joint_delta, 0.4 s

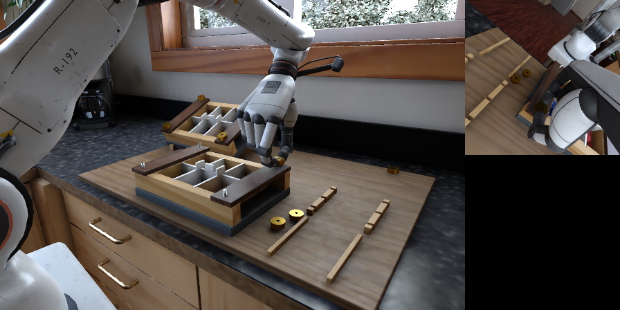R joints -5 38 71 -57 137 121, 586 6 88, 0 -1 -100, -97 -23 0, 7, tips 30 46 154, 25 87 156, 9 64 89, -14 61 80, -31 59 72. Torso joints 520. Base. Camera 76 -392 334, 65 68 -33, 72 -70 -3

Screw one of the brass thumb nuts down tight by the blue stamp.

R593507488751452869493t502516493i503486493m500500500r500500500l501500500 B500500500
